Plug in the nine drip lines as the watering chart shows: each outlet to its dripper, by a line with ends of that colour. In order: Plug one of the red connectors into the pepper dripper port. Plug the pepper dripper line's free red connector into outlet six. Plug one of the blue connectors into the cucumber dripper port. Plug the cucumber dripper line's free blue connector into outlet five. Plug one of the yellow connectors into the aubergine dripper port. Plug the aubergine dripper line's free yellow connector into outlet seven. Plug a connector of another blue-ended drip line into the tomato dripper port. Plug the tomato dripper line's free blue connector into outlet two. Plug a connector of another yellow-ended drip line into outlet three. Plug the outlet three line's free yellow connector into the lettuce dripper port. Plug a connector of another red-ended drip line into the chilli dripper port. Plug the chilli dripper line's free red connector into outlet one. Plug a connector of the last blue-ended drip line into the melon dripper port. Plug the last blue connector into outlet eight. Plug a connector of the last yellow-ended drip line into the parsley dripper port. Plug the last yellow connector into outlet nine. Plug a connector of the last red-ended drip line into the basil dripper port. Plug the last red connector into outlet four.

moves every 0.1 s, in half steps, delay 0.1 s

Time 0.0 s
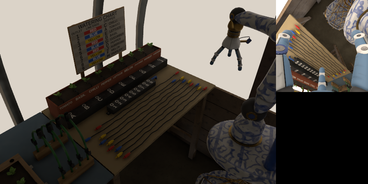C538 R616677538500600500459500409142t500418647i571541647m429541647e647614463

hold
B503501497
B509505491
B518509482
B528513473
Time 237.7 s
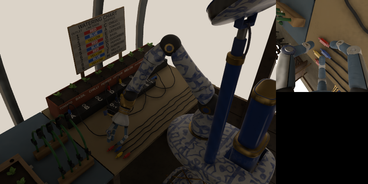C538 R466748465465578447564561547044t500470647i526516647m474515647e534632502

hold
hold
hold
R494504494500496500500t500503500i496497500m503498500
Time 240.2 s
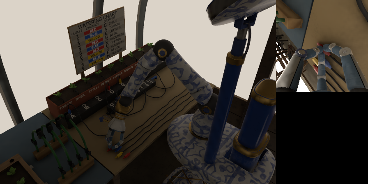C538 R462754462469578445562560550004t500495645i511505645m488506645e527638502

R493448521514490508500t500504498i491496496m509496496
R488436537526480515500i489496495m510496495
R485426551535474520500t500505497i488496494m511496494
R481420563543470525500t500506496i488494493m512495493
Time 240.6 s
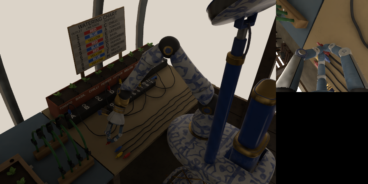C538 R461743467469581451553558562003t500496645i511505646m488505646e534631497

R479422569549466530500t500507496i487494492m513494493
R478432575553468532500t500507496i486493492m514494492
R476444583556470532500t500508495i485493490m515494491
R473458588557470530500t500509495i484492490m516493490
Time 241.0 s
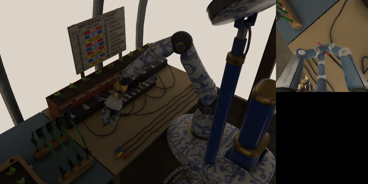C538 R456727483459587473523538589002t500496644i510505646m488504646e545622490

R472470594558472528500t500509494i483491489m517493489
R471480601560476525500t500510494i482491488m518492489
R470486602560478520500m519492488
R470488602561478514500t500511493i480490486m520491487
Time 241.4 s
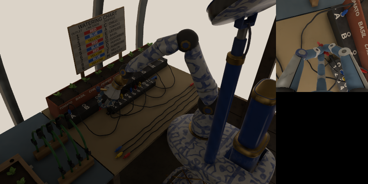C538 R449719504443582501498498600002t500497644i510505646m488504646e549620489

R470490602560480508500
R470492598560482504500
R472500594559482497500
R472516581558484491500
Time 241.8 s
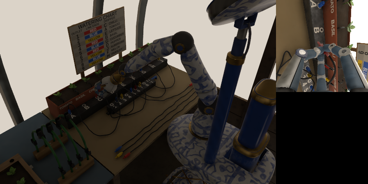C538 R442717527436572525484455588002t500497643i510505646m488504646e544623487

R476534567554484487500
R481552546548486484500
R488566533541488484500
R491562520532490484500
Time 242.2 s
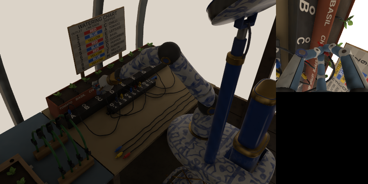C538 R437723543437564544468427561002t500497643i510505646m488504646e529632479

R497552514522494485500
R500538509513498489500
R500522504507500492500
R501510503
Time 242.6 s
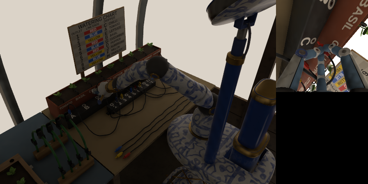C538 R436734546441562552457422545002t500497643i510505646m488504646e518642472

R502504501501502498500
hold
hold
hold
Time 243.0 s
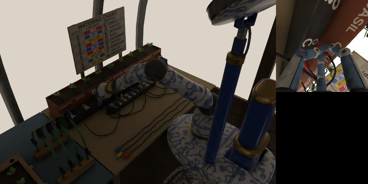C538 R436735547443563553456422544002t500497643i510505646m488504646e517644470

R500498500500500496500
R500498500502500492500
R499500502502500488500
R498500503504500484500
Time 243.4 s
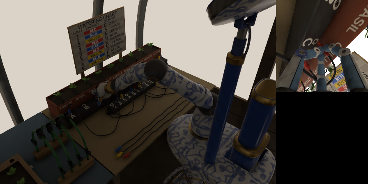C538 R436735547445564554453423544002t500497643i510505646m488504646e517644470

R500500504503500486500
R500502500502500492500
R500508500
R500510500
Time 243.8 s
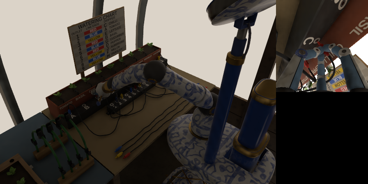C538 R436736547451568555446427542002t500497643i510505646m488504646e516646469

R500512500
R501514498
R501514498
R500514500
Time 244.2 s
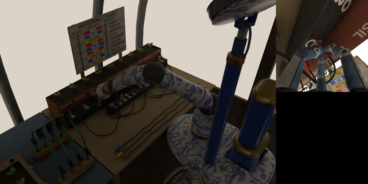C538 R436738547451568555446427542001t500499643i510506646m488504646e515647469

hold
R498508499499500497500
hold
hold
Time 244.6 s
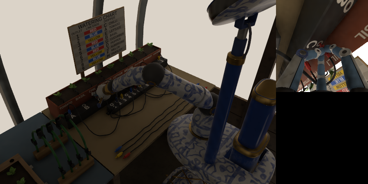C538 R436739547451568555446427542001t500501642i509508646m487504646e515648469

hold
R497504501495500493500
R499500502492500486500
R501502503492500486500
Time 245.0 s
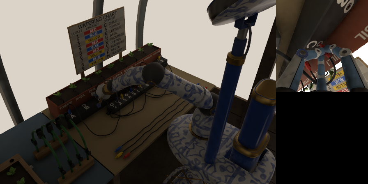C538 R436739547453569555445429543001t500501641i509508646m487504646e515647470

R502504501494500490500
R500506500494500494500m522491486
R499508502496500495500
R500510500t500507496
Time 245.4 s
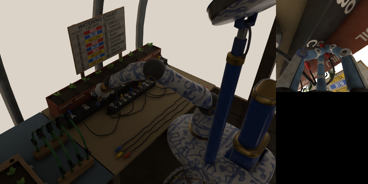C538 R436739547458575551440435546001t500501642i509508646m487503646e516646474

R499512497
R501512498
hold
hold
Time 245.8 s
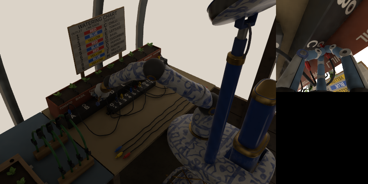C538 R436739547459575551439435546002t500502641i509509646m487504646e515646475

Ri482485487
R501504503498500499500m520495488
Rt500490505i504498501m501505502
Rm504504502
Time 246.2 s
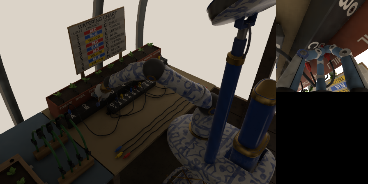C538 R436740547459576551439436547000t500502641i508508645m489500645e515646475

hold
R500500500499500497500m506501500
R498498499494500490500t500498501m507499499
R496498500490500481500m507499499
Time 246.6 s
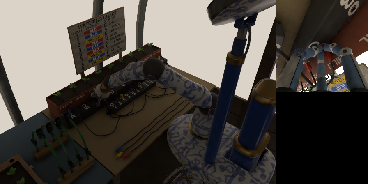C538 R436740547460576550438437547005t500492646i512506646m490503647e515646476

R497500501491498483500m507499499
R502504501493498492500m507498499
R502502501496500495500m507497499
R496504502498500496500t500506497i492496496m511495493
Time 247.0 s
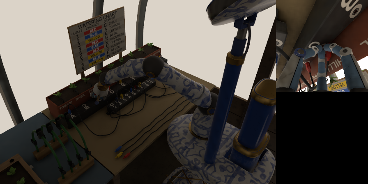C538 R436740547468583545432446550003t500492646i512506646m493503648e515646481

R496506500497500498500t500513493i484491490m519490486
Rt500517490i479489486m524487480
R500502500t500515491i483490488
Rm522486482
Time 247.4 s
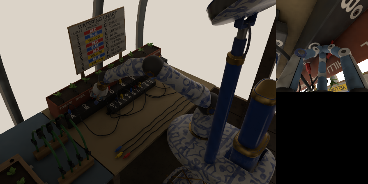C538 R436741547470585544431449551000t500494645i507504644m496504647e515647483

R500500500i484491489
hold
hold
hold
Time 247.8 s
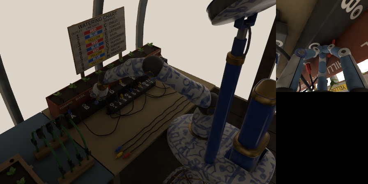C538 R436741547470585544431449551000t500495645i507504644m496504647e515647483

hold
hold
hold
hold
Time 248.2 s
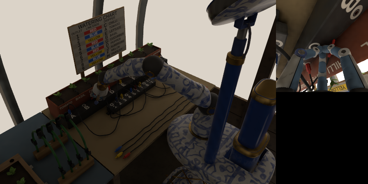C538 R436741547470585544431449551000t500495645i507504644m496504647e515647483

hold
hold
hold
hold
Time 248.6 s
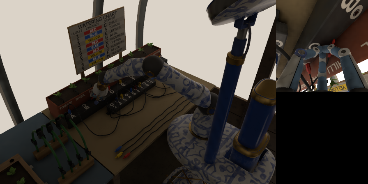C538 R436741547470585544431449551000t500495645i507504644m496504647e515647483

hold
hold
hold
hold
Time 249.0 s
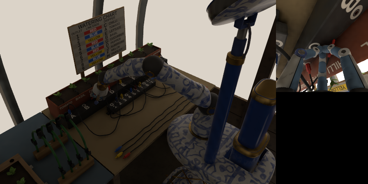C538 R436741547470585544431449551000t500495645i507504644m496504647e515647483

hold
hold
hold
hold
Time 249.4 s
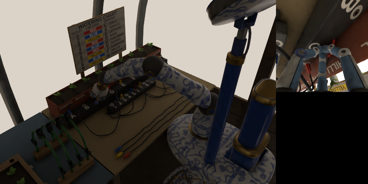C538 R436741547470585544431449551000t500495645i507504644m496504647e515647483

hold
hold
hold
hold
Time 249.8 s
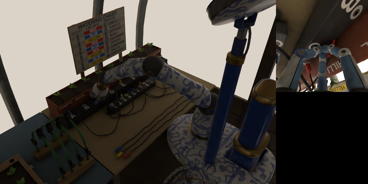C538 R436741547470585544431449551000t500495645i507504644m496504647e515647483

hold
hold
hold
hold
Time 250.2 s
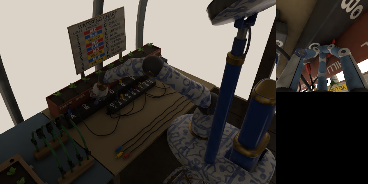C538 R436741547470585544431449551000t500495645i507504644m496504647e515647483

hold
hold
hold
hold
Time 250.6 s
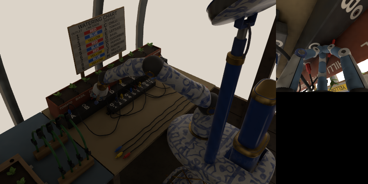C538 R436741547470585544431449551000t500495645i507504644m496504647e515647483

R501494498
R502488497t500510494i488493492m517488486
R506480494498500499500t500499498i498499498m504496494
R508470493496500500500t500488501i508505502m490504498
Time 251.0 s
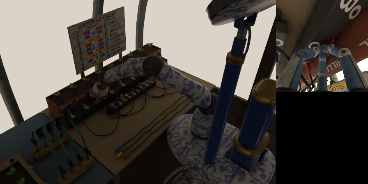C538 R436740546469585544431449551000t500495645i507504644m496504647e515646482

R512458491491504504500t500486502i510506503m488506500
R518448489484510505500t500489502i509506503m489506501
R524436490478518506500
R528428495473526508500
